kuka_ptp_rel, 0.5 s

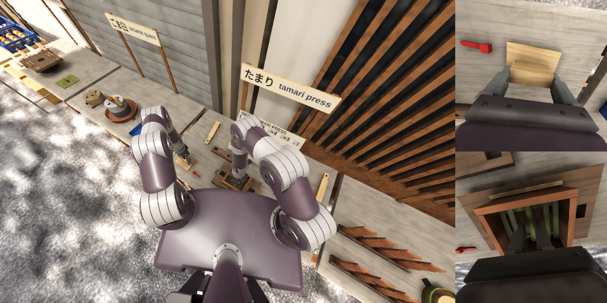R joints -36 59 32 95 -2 -7 -117, 302 -10 83, 0 1 -100, -43 -90 -1, 22. L joints 24 71 24 74 -1 11 -53, 418 353 57, 0 0 -100, 50 86 0, 79. Torso joints 912. Base. Camera 8 10 970, 48 6 -88, 13 -99 0

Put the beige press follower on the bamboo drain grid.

R: PTP_REL {A1 -0.03, A2 -0.76, A3 0.02, A4 0.64, A5 -0.08, A6 0.10, A7 0.11}
L: GRIP(69.3)
